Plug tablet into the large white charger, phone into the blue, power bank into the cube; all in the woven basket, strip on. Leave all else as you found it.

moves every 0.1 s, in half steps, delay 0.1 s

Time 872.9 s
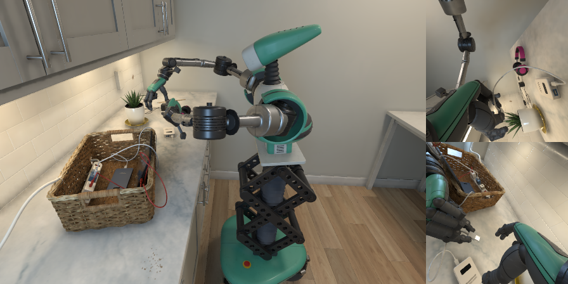C528 R430605542508600497423504437080t515499624i523595625m506594625r490540566l479539559e512564607 L439605525428535560445523420003t515466625i516442626m507455563r490458556l478458551e496567406

R512528508507516506500t500502500i500497500m500498500 L491510486492478473500
R512528508510516507500 L491508486493476475500
R512528508510514507500 L492508488491476476500
R514528507510514507500 L490508487490478474500
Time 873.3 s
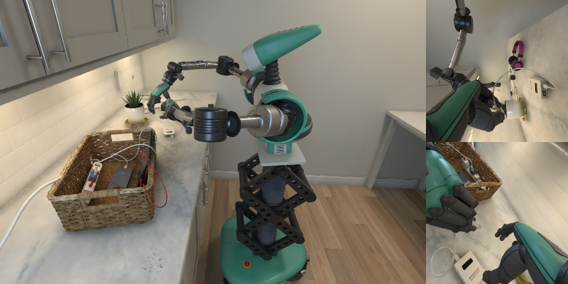C528 R433612544503600503415504447075t515501624i523592625m506592625r490540566l479539559e517565611 L437608521428554543467527410003t515466625i516442626m507455563r490458556l478458551e497569405

R514528507508514507500e512492508 L488508488490478474500
R513530509507516506500 L488510488490478474500
R512530508509516505500 L490510487491476476500
R512530508510514507500 L490510487491476476500
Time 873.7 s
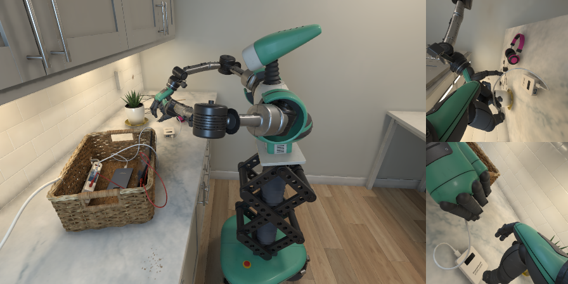C528 R436618546499600509410503457075t515502624i523592625m506592625r490540566l479539559e519564612 L435611518434570527487525404003t515466625i516442626m507455563r490458556l478458551e496566407

R512528508510514507500 L488510488492478473500
R512528508508516507500 L488508488492478473500
R512528508508516507500 L488510488491476476500
R512530508509514505500 L488510488491476476500
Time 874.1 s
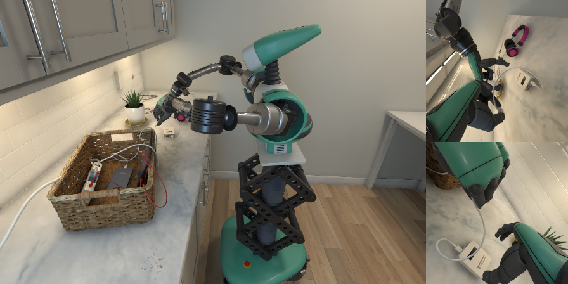C528 R438624548495599515405500467075t515502624i523592625m506592625r490540566l479539559e519565613 L433614515446583513508520402003t515466625i516442626m507455563r490458556l478458551e495563410

R512528508509514505500 L487510486491478476500
R509520505506510504500 L491506491494486483500
L497502497497494493500
hold
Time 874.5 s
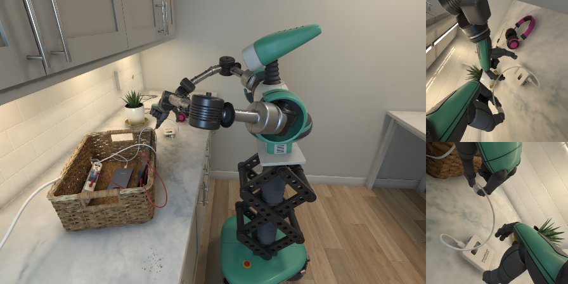C528 R440628549494598520403499474075t515502624i523592625m506592625r490540566l479539559e519566613 L432616512456590504521514403003t515466625i516442626m507455563r490458556l478458551e494562413

hold
R498534492500504500500
R496566486500506500500e475518483
R498564490e477518484
